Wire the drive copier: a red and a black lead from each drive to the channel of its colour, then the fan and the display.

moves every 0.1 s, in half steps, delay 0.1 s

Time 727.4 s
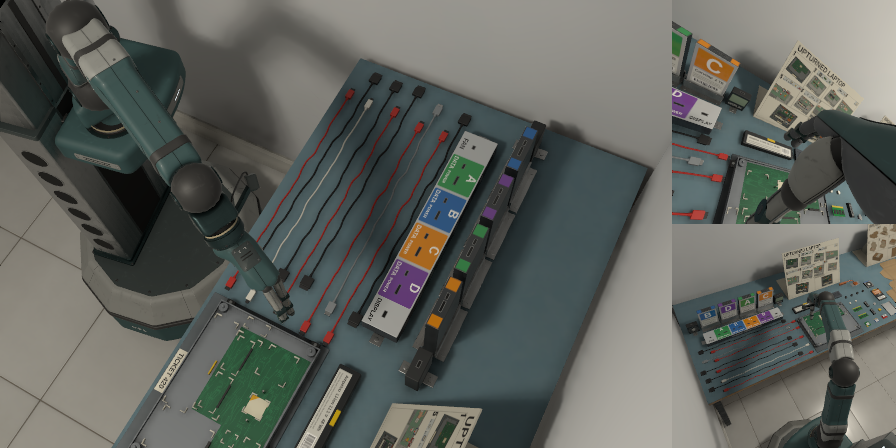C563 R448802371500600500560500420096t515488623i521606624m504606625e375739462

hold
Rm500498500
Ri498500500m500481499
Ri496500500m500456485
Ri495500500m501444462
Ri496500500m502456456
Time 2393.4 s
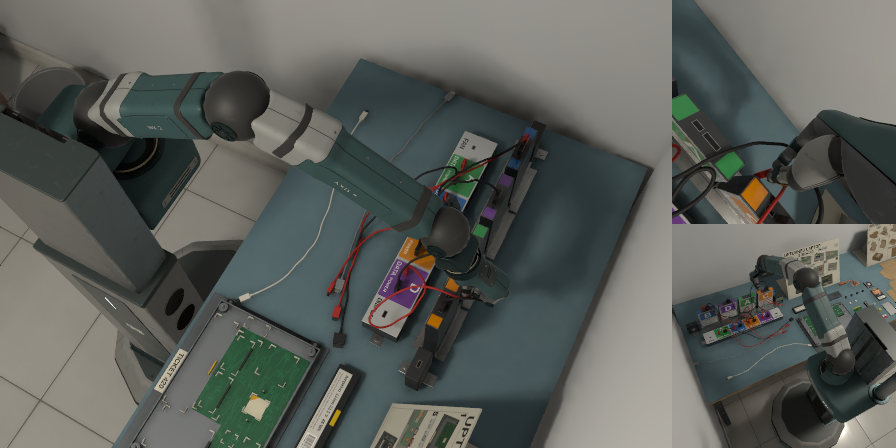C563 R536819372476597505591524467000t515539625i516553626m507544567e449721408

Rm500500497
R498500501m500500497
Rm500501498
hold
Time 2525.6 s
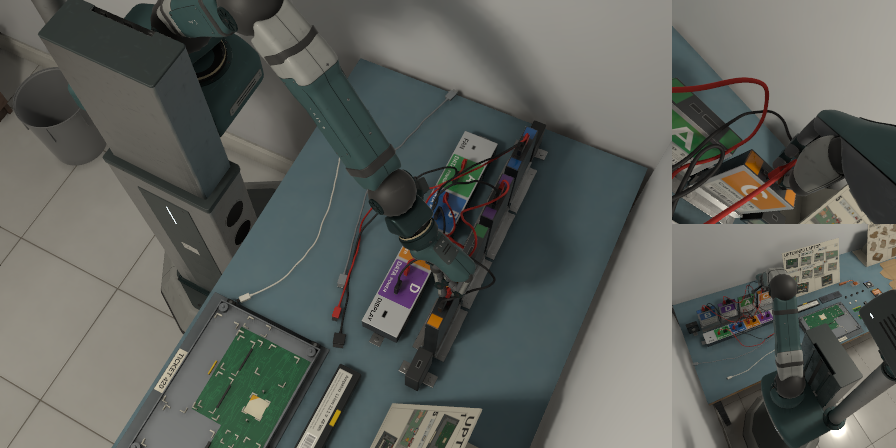C563 R526813372496598481584493446000t506541623i516553625m507545563e454707443

Ri503483492
Rt511516495i503485494
R500502500501498502500t510513496i501488495
Rt509510497i497491496
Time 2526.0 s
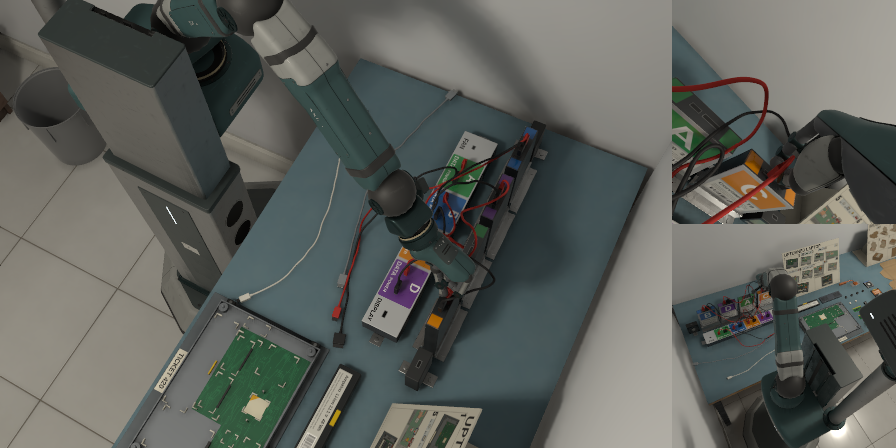C563 R526813372495598481584494446000t507542623i520554625m507545563e454707443

R503502500500498503500t509508498i499491496
R501500502501498504500t509508498i501491497
Ri500492497
R501500502501498502500t508508498
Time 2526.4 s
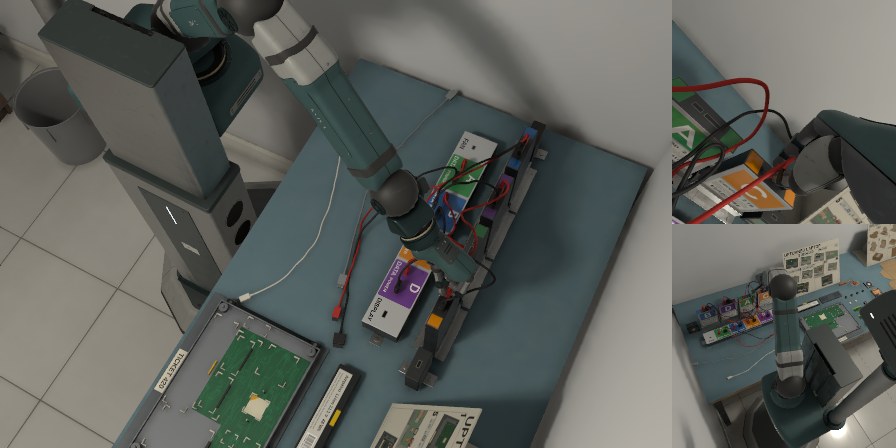C563 R526813373493598482585496447000t509540623i517556626m507545563e454707443

Rt506507498i500492497
hold
Rt505508498
hold
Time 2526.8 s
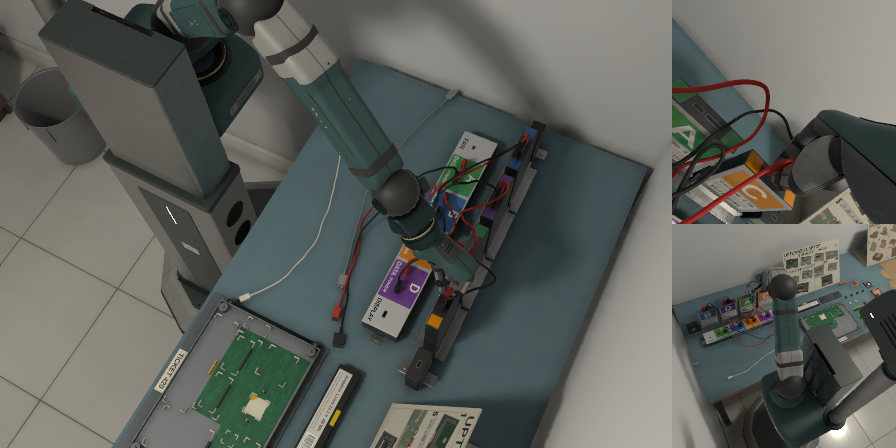C563 R526813373493598482585496448000t510539624i516556625m507545563e454707443

Rt505508498i501493498
R500498500500498503500m500499501
R500494500500496503500
R501492502498496504500
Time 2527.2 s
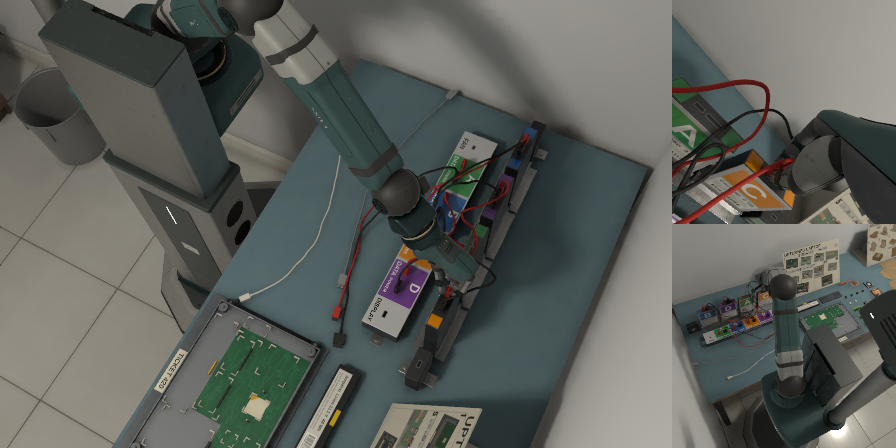C563 R526813373492598482586498449000t511539624i516556626m507544564e454707443

R501490502498496504500t504508498
R501490502499496506500
R501490502499496506500
hold
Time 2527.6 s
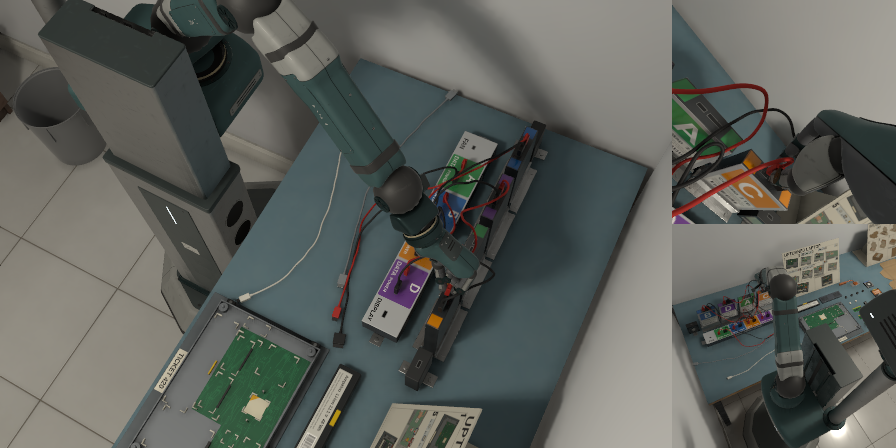C563 R526811373489598481588500452000t512538624i516556626m507544564e454706444

hold
R500498500500500500500
hold
R496498501
R471488503497500500500
R444480504494500502500
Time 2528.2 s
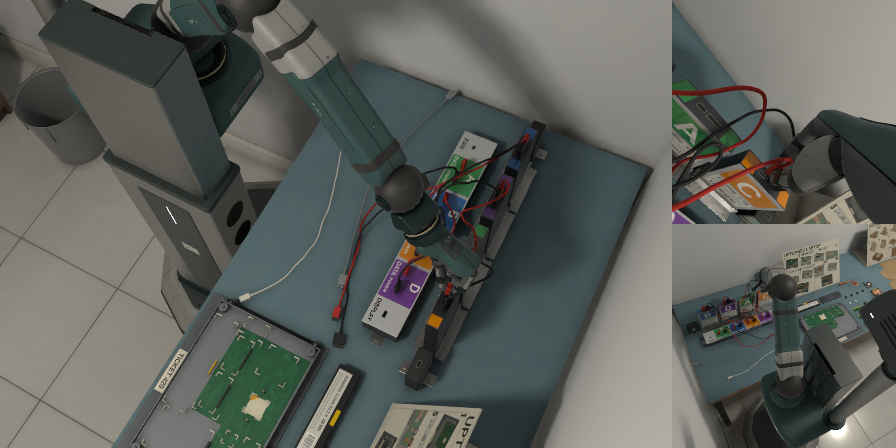C563 R525810373489597480588500452000t512538624i516556626m507544564e452704445

R430488506494500502500
R431506504495500504500
R443516500495500504500
R455518498495500504500
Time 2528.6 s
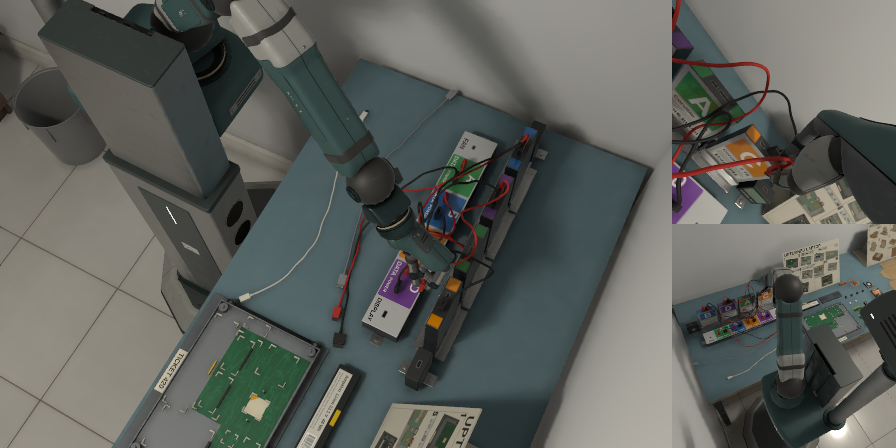C563 R511809374487596476588500452000t512538624i516556626m507544564e446699447

R463516499
R472512500497500503500
R484506500
R494502499
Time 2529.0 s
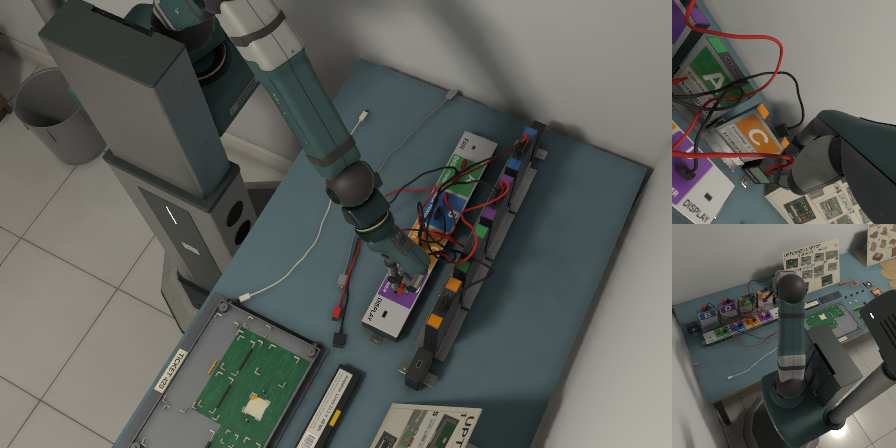C563 R504812374486595474588500453000t512538624i516556626m507544564e444699446

hold
hold
R534486498509504498500
R567474497515508496500
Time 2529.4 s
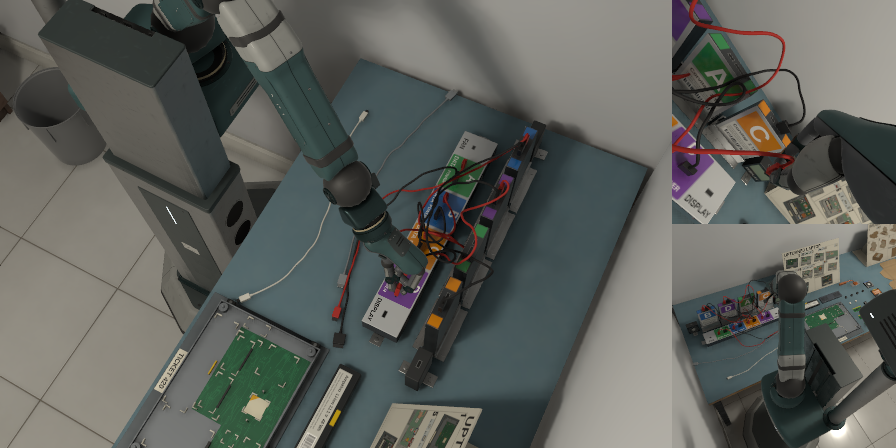C563 R506811374486596476587501451000t512538624i516556626m507544564e445699446

R577480496512512490500
R570490497506514482500
R557498497502512480500
R546508496500508484500
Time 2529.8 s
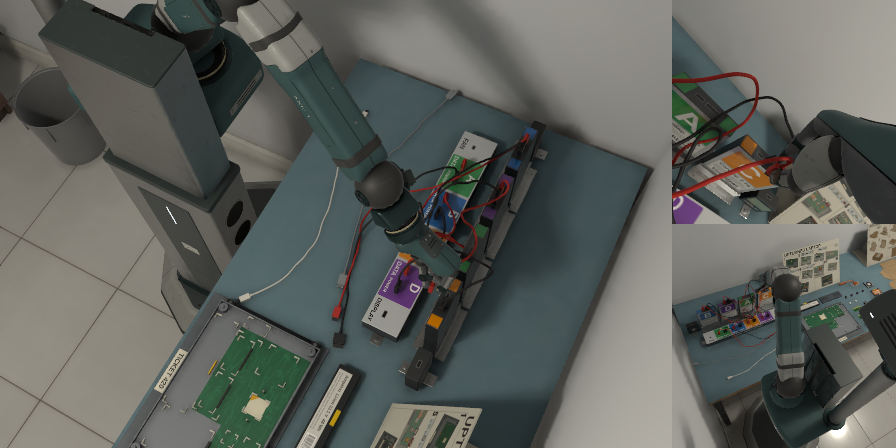C563 R521808373494598483583495444000t512538624i516556626m507544564e450703445

R530518496500504490500
R515522496499502496500
R505514496
hold
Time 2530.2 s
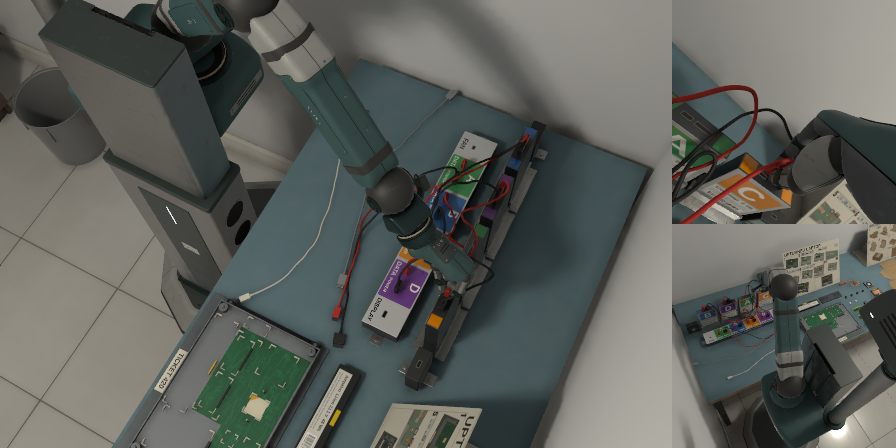C563 R526812372498599483581492442000t512538624i516556626m507544564e453706443

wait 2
R498502501
hold
R498502501
R500504500
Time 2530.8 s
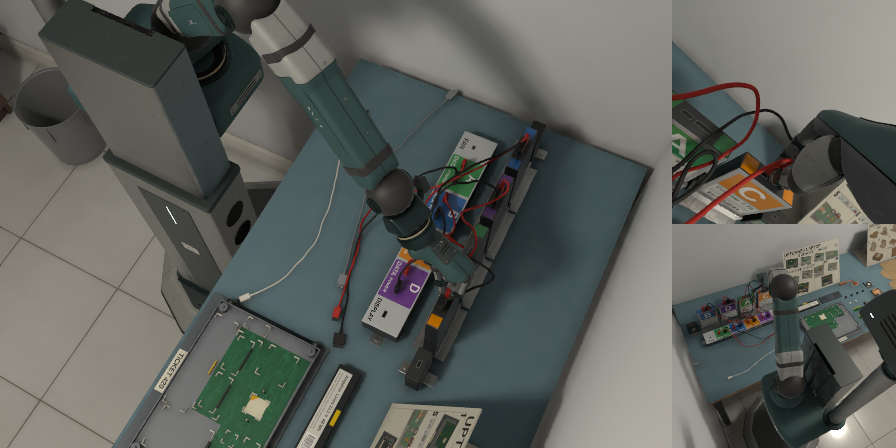C563 R526812372498598483581491442000t512538624i516556626m507544564e453706443

R500504500
R500504500
hold
hold
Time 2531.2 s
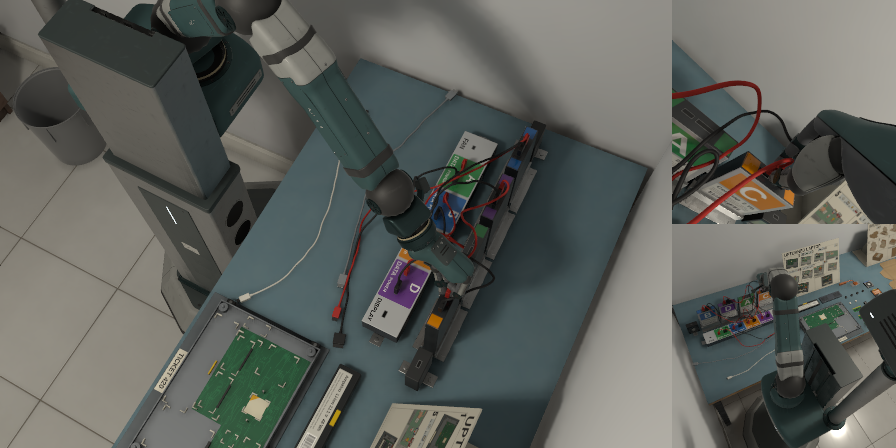C563 R526813372498598483581491442000t512538624i516556626m507544564e453706443

hold
hold
R500502500
R500504500
R500506500
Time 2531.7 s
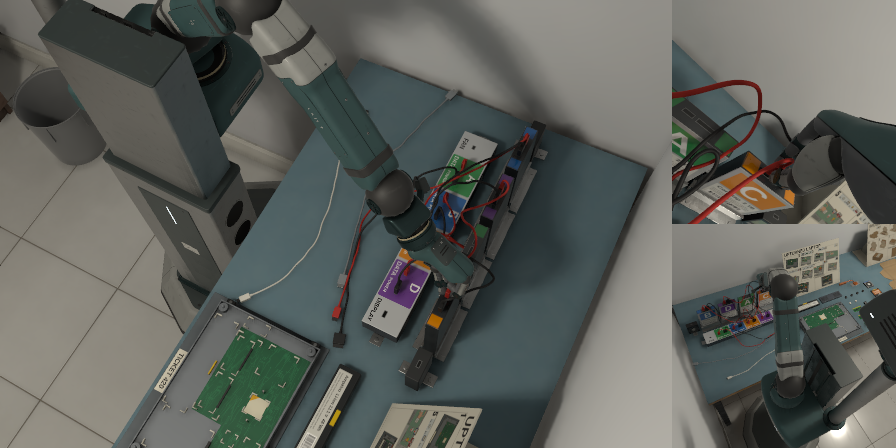C563 R526813372498598483581491442000t512538624i516556626m507544564e454707443

R498508501
R498508501
hold
hold
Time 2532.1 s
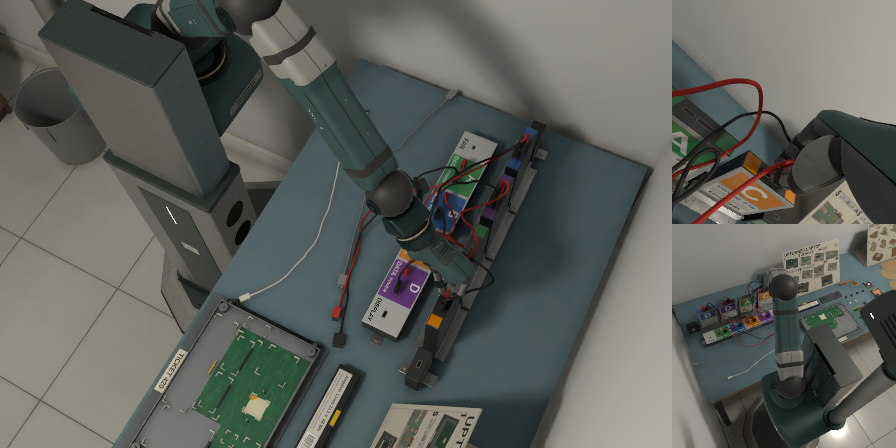C563 R525813372498598482581491442000t512539624i516556626m507544564e454707443

R500504500
R500498500
R500496500
R498494501
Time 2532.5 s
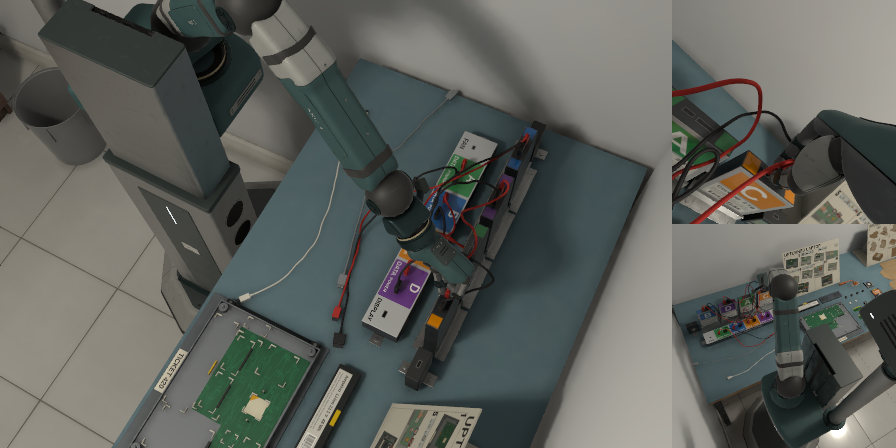C563 R525813372498598483581491442000t512538624i516556626m507544564e453706443

R498494501
R500496500
hold
hold
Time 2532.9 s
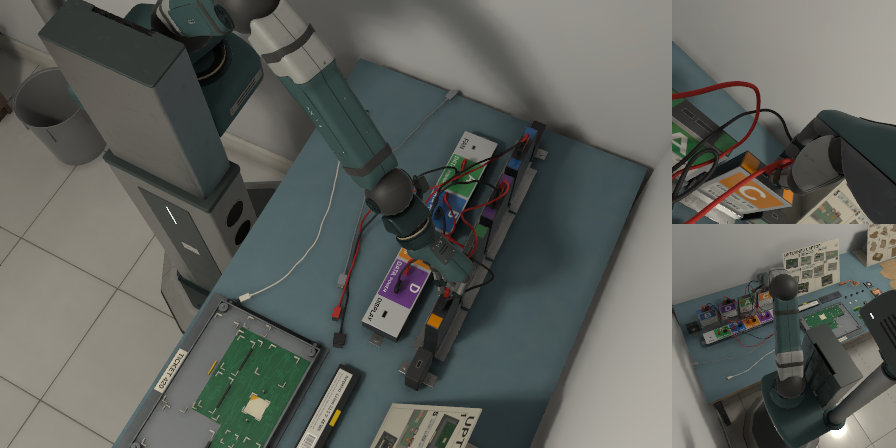C563 R525812372498598483581491442000t512538624i516556626m507544564e453706443

R478484505497494505500t504509497i502491497
R455472508493488513500t504511496i502489496
R439478508493486516500t504512496m500501499
R435498509494486518500i501489496
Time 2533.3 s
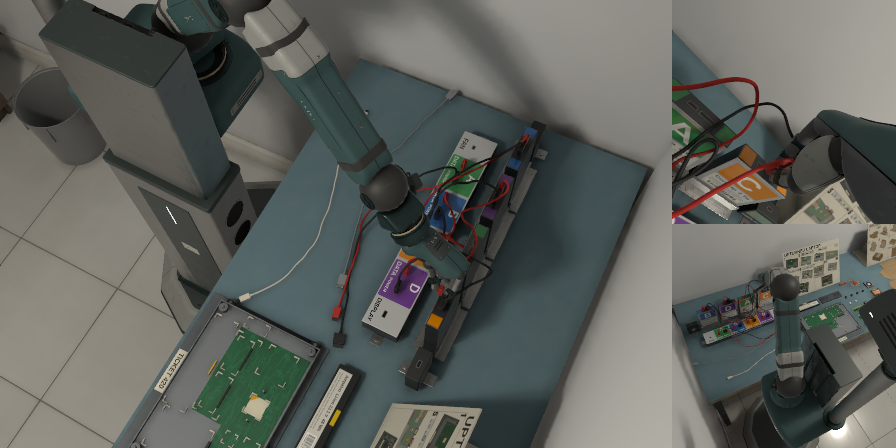C563 R519808373493598479585494447000t512539624i517556626m507544564e449701446

R441512504494490515500
R449516500494496508500
R460516499495498504500
R470514498497500503500
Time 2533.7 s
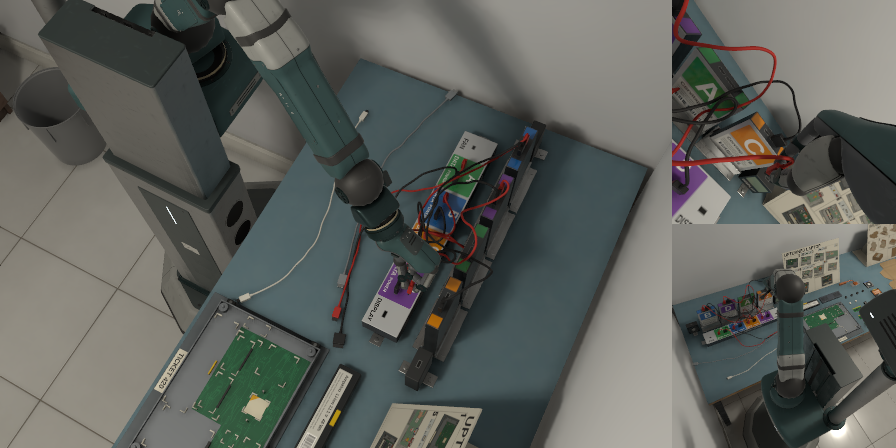C563 R507811374487596474588499452000t512539624i516556626m507545563e445699446

R483508498
hold
hold
hold
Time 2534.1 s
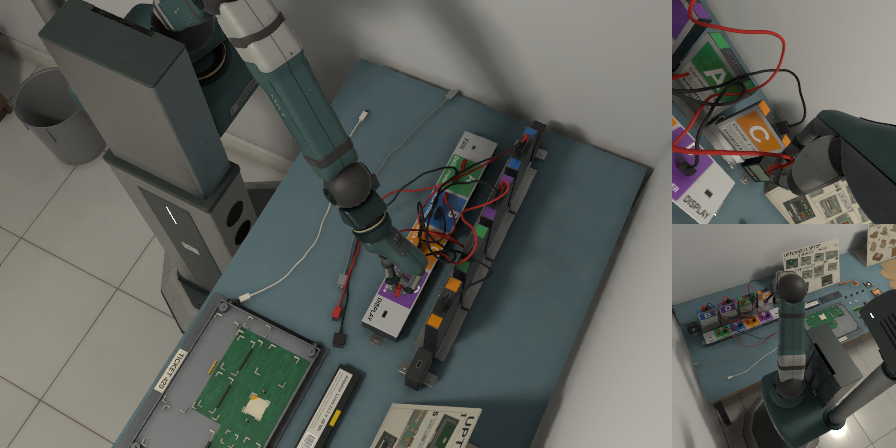C563 R504812374486595473588500452000t512539624i516556626m507545563e444699446

R534486501509504498500
R567474500515508496500
R577476499512510490500
R571490499506510485500
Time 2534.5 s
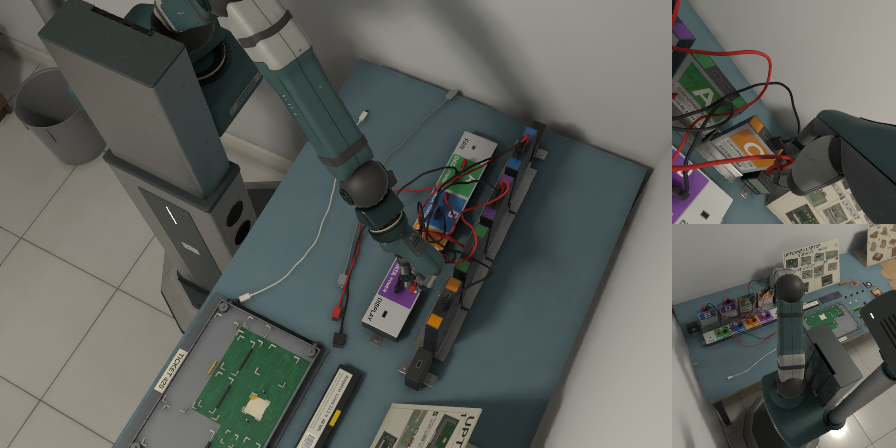C563 R515809374488598481586500448000t512539624i516556626m507545563e448701446

R560500498502508483500
R547508498500508484500
R530516496
R513522494499502496500
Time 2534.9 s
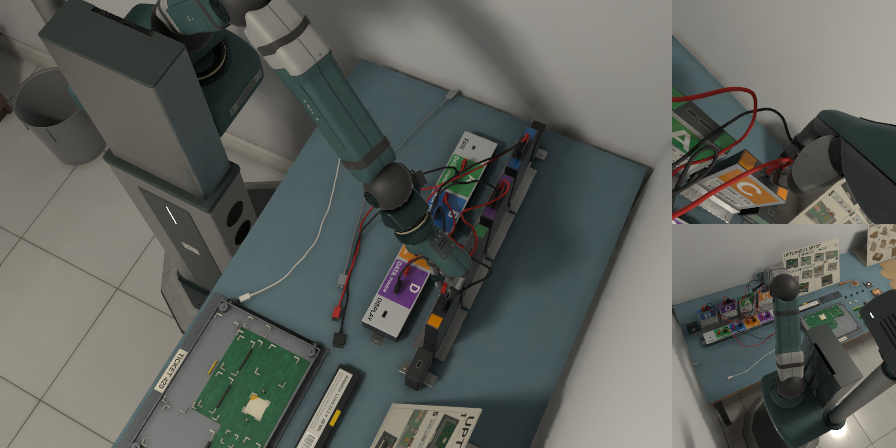C563 R525810373497598483582493444000t512539624i516556626m507545563e452705444

R505516496
R500506500499500498500
hold
hold
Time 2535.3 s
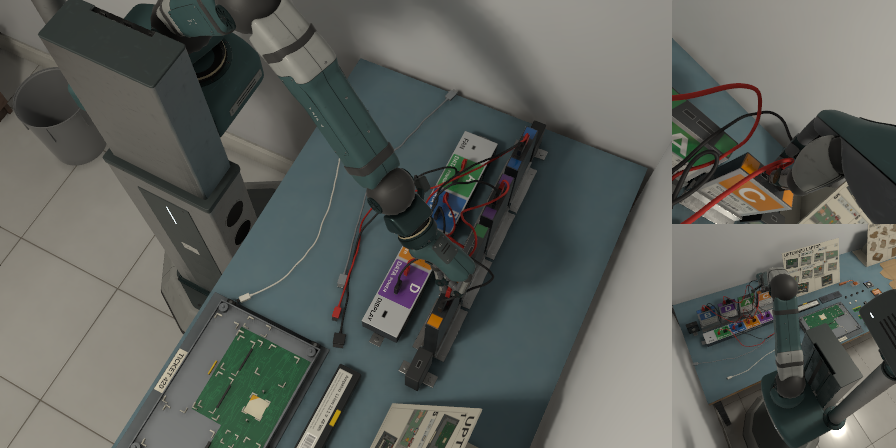C563 R526812372498598482582491444000t512539624i516556626m507545563e453706443

hold
R500502497
hold
R499504498
hold
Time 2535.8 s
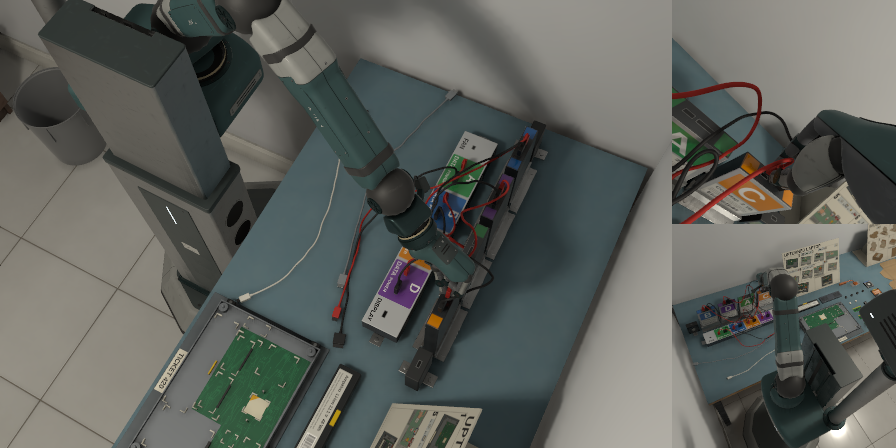C563 R526812372498598482582491444000t512539624i516556626m507545563e453706443

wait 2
R501502502
R501504502
R501504502
R501502502
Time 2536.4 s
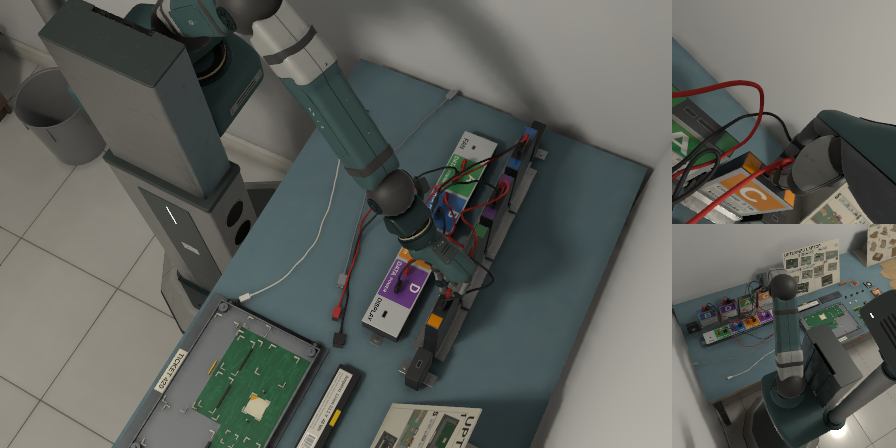C563 R526813372498598482582491444000t512539624i516556626m507545563e454707443

hold
R500504503
hold
R498504501
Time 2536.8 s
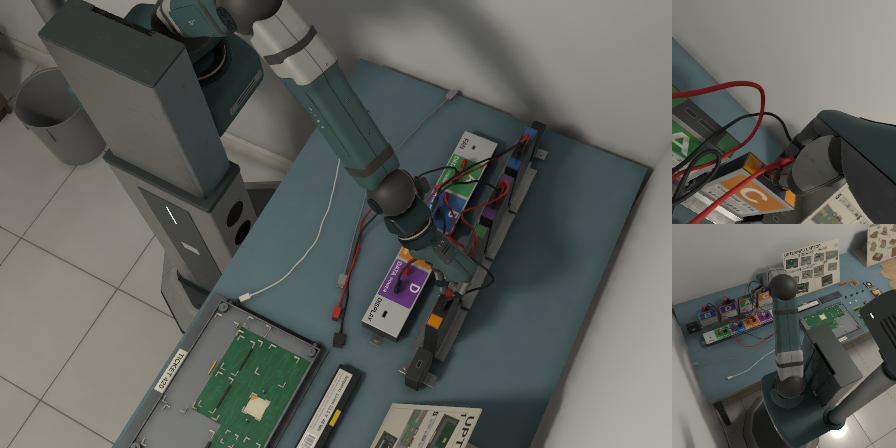C563 R526813372498598482582491444000t512539624i516556626m507545563e454707443

R499504498
R497504497
R500504497
hold
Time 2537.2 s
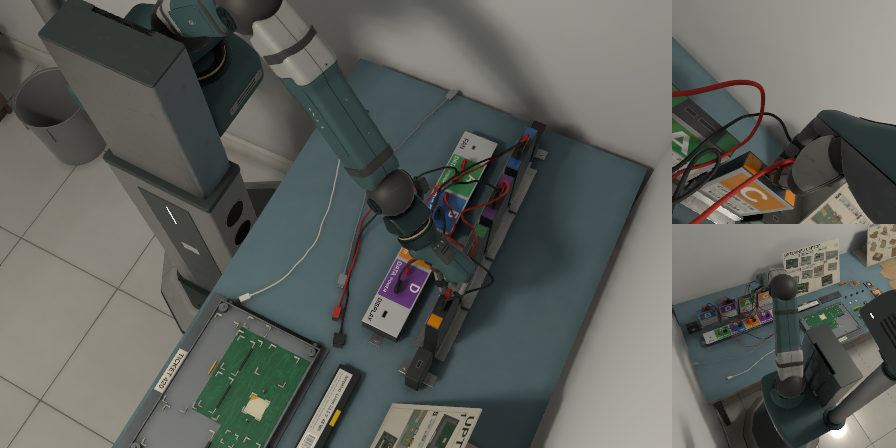C563 R526813372498598482582491444000t512539624i516556626m507545563e454707443

R501504502
R500504503
hold
R500506500
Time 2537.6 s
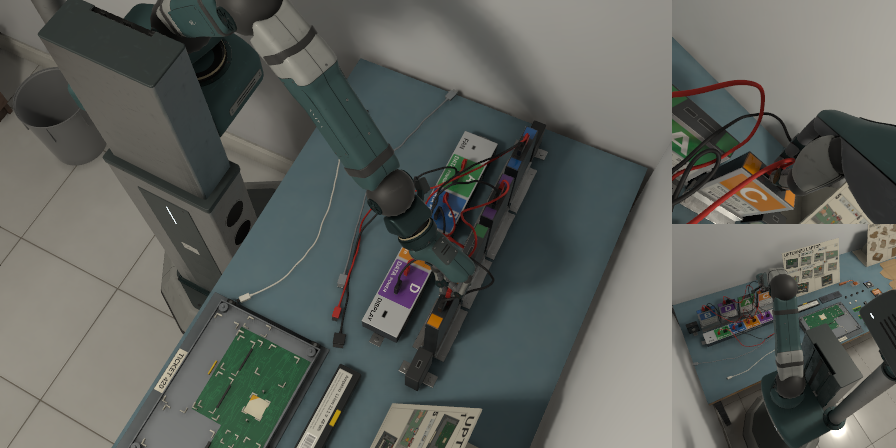C563 R526813372498598482582491444000t512539624i516556626m507545563e454707443

hold
hold
R500502500
R500498500
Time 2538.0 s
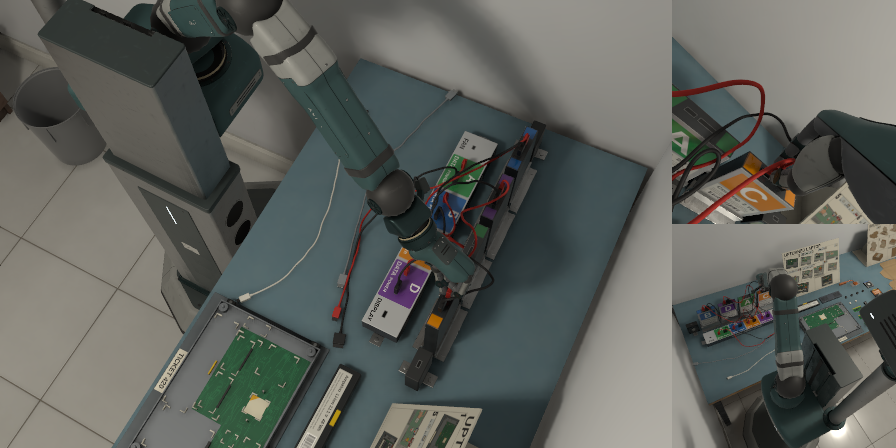C563 R526813372498598482582491444000t512539624i516556626m507545563e454707443

R498498501
R496498501
hold
hold
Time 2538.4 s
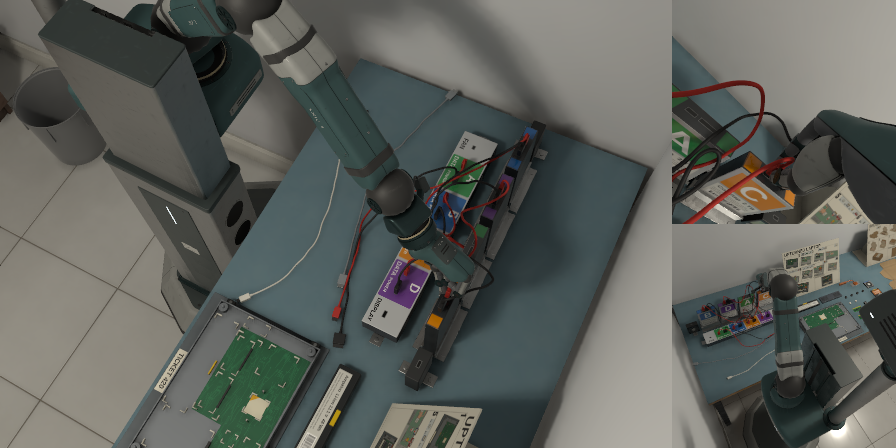C563 R525813372498598482582491444000t512539624i516556626m507545563e453706443

hold
R500502500
R502502499
R500502500
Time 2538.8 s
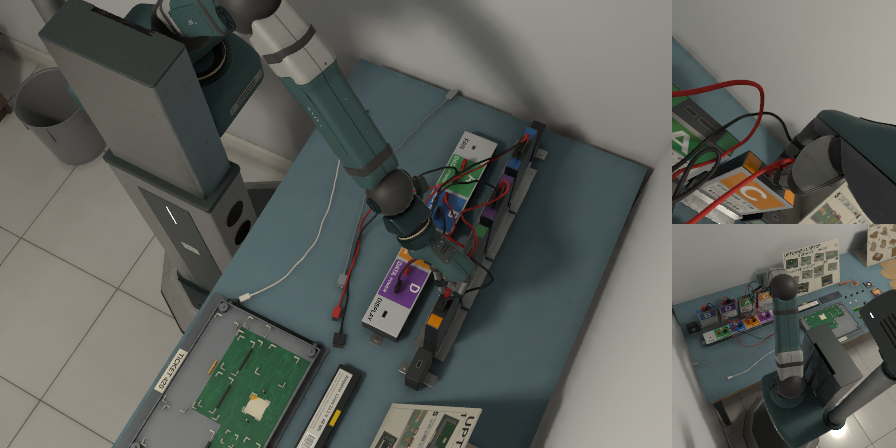C563 R526813372498598482582491444000t512539624i516556626m507545563e454706443

hold
hold
R500504500
hold
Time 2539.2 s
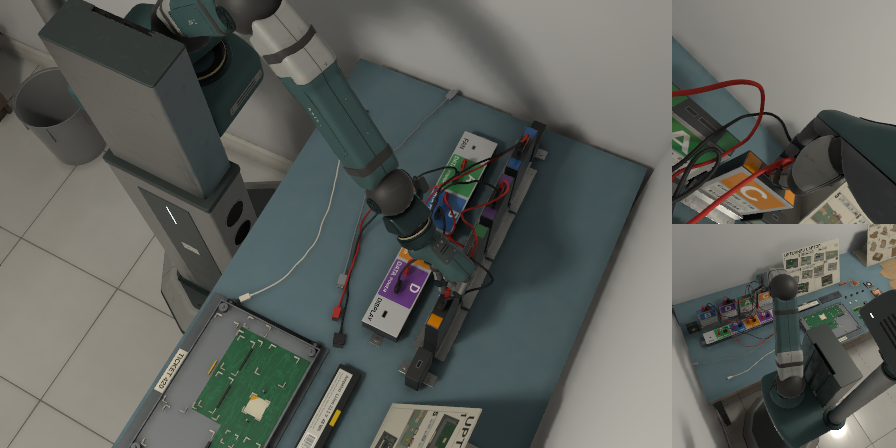C563 R526813372498598482582491444000t512539624i516556626m507545563e454706443

R499504498
hold
R500504500
hold
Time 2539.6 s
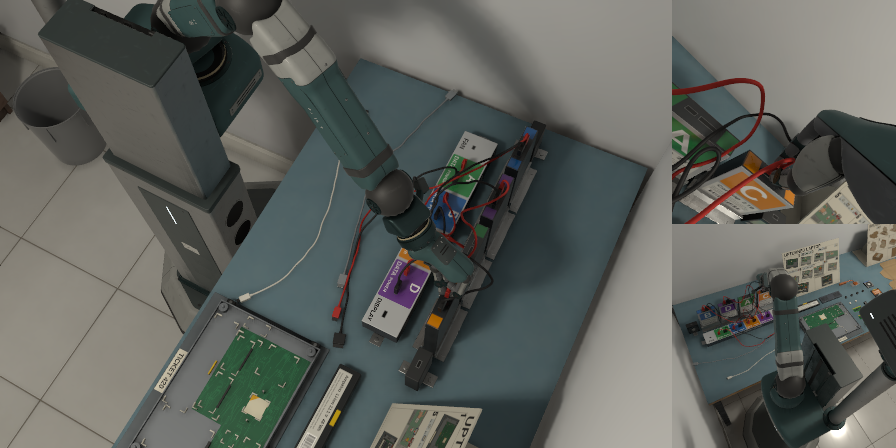C563 R525813372498598482582491444000t512539624i516556626m507545563e454707443

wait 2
R500500500
R500498500
R499496498
hold
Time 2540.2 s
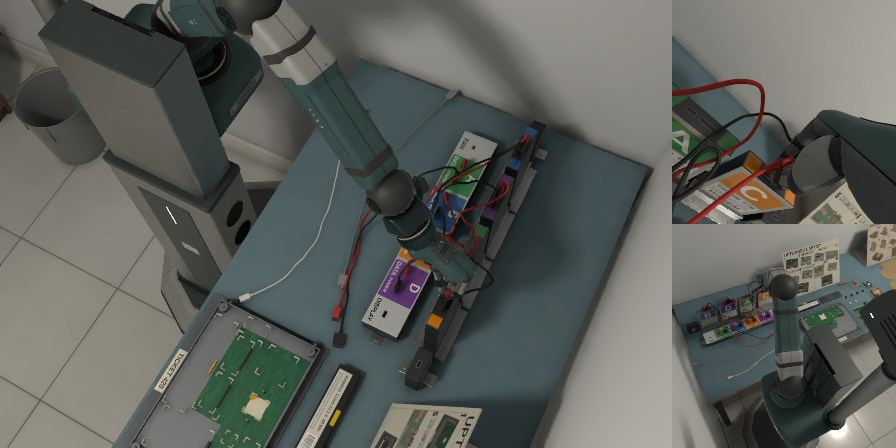C563 R526813372498598482582491444000t512539624i516556626m507545563e453706443

hold
R500502500
hold
hold
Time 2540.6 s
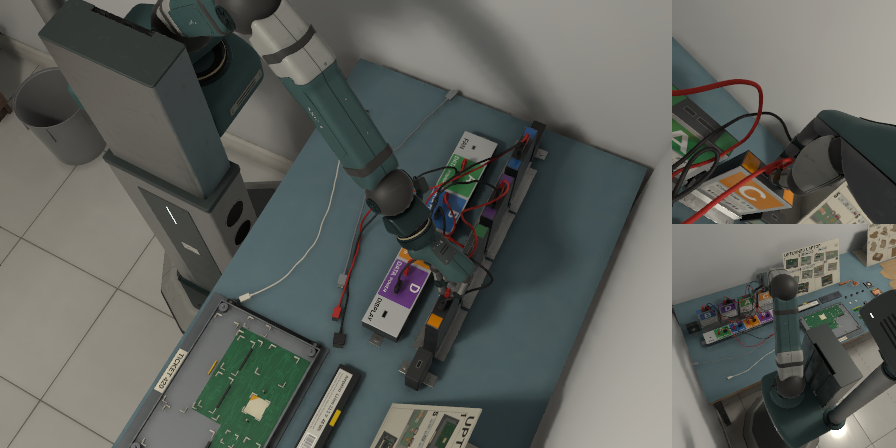C563 R525813372498598482582491444000t512539624i516556626m507545563e453706443

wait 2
R500502500
hold
R498502501
hold
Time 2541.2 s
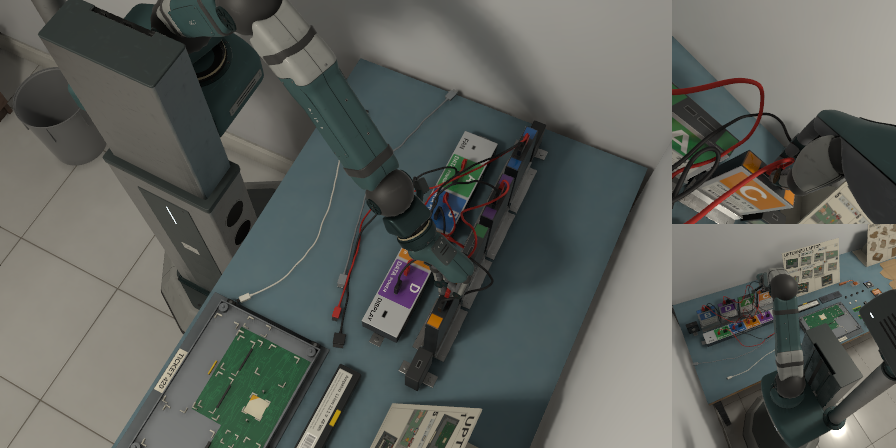C563 R525813372498598482582491444000t512539624i516556626m507545563e454706443

hold
R499502498
hold
R500502500
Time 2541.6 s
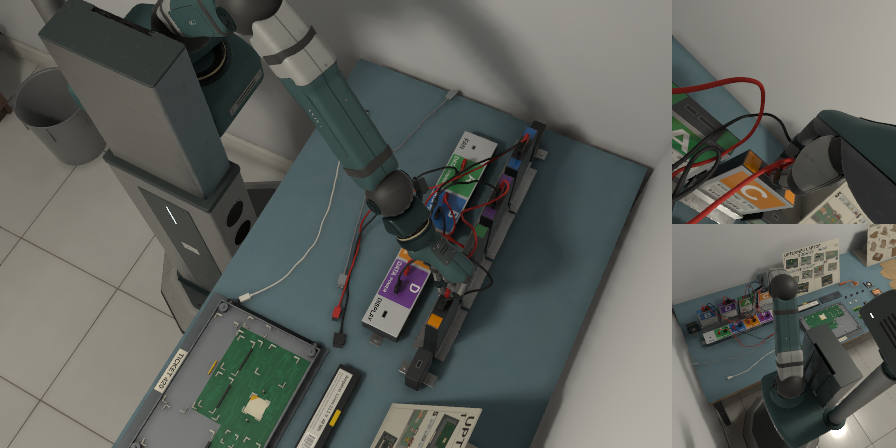C563 R525813372498598482582491444000t512539624i516556626m507545563e454707443

hold
hold
R500504500
hold
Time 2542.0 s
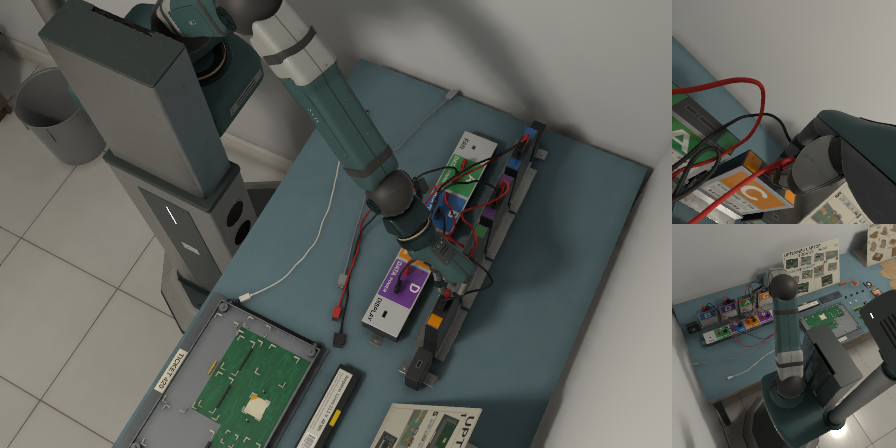C563 R525813372498598482582491444000t512539624i516556626m507545563e454707443

hold
hold
R500504500498498501500t504513496i502488495
R501504502
R500504503500500500500
